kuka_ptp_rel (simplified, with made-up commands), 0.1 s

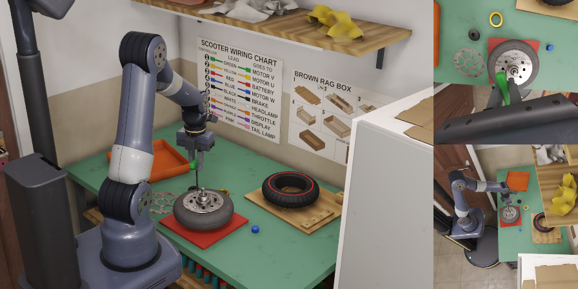R joints -20 25 101 0 54 -2, 420 132 205, 0 0 -100, 38 -93 0, 15. Torso joints 552. Base. Camera -595 -1011 1060, 62 64 -45, 72 -70 -1

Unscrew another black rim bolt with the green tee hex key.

PTP_REL {A1 -0.05, A2 -0.39, A3 0.53, A4 0.15, A5 -0.30, A6 12.12}
GRIP(0.0)
